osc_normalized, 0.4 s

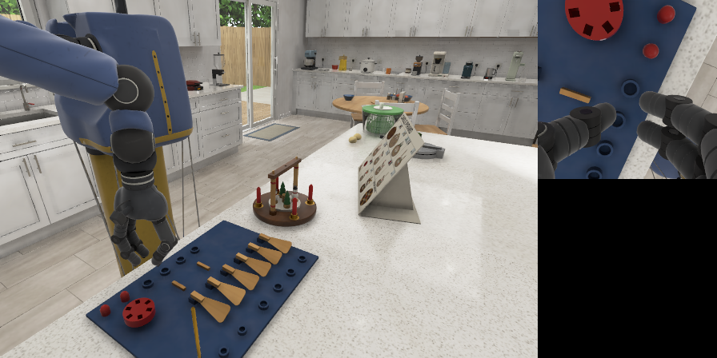R 701 -334 89, -4 -4 -100, -88 -47 5, 20, tips 0 -22 177, 15 20 178, -15 21 178. Base. Camera 1274 -556 530, -62 67 -42, 73 68 0

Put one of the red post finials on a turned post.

[-0.001, -0.316, -0.157, 0.002, 0.001, 0.046, 0.74, 0.000, 0.000, 0.000, 0.000, 0.000, 0.000, 0.000, 0.000, 0.000, 0.000, 0.000, 0.000]
